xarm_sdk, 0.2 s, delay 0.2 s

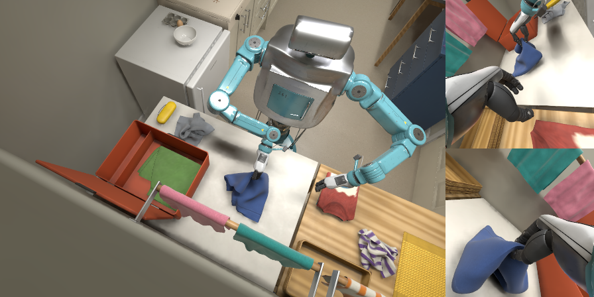R 513 1 140, 37 0 -93, 93 0 37, 3, tips 12 31 125, 21 47 125, 6 50 127. L 432 302 184, 0 0 -100, -58 82 0, 50, tips 15 -14 124, 21 -80 126, 4 -79 125. Base. Camera 918 -1 1278, -38 -17 -91, -43 90 2
right.set_servo_cartesian([512.9, 1.0, 140.0, 158.3, 0.2, 90.0])
right.set_gripper_position(25)
right.move_thumb(12.5, 30.9, 124.8)
right.move_index(20.8, 47.3, 124.7)
right.move_middle(6.4, 50.1, 126.7)
left.set_servo_cartesian([431.9, 302.3, 183.5, 179.9, -0.3, -144.7])
left.set_gripper_position(443)
left.move_thumb(15.5, -14.3, 124.2)
left.move_index(21.0, -79.5, 125.5)
left.move_middle(4.4, -79.1, 125.2)
base.move(0.0, 0.0, 0.0)

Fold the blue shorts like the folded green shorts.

right.set_servo_cartesian([490.5, 1.5, 113.6, 153.7, 0.1, 90.0])
right.set_gripper_position(0)
right.move_thumb(18.9, 64.7, 110.7)
right.move_index(18.6, 27.7, 114.8)
right.move_middle(4.9, 37.8, 119.7)
left.set_servo_cartesian([431.8, 302.5, 183.7, 179.9, -0.2, -144.7])
left.set_gripper_position(446)
left.move_thumb(15.6, -14.4, 124.2)
left.move_index(21.2, -80.3, 124.8)
left.move_middle(4.4, -79.2, 125.2)
base.move(0.1, 0.0, 0.0)
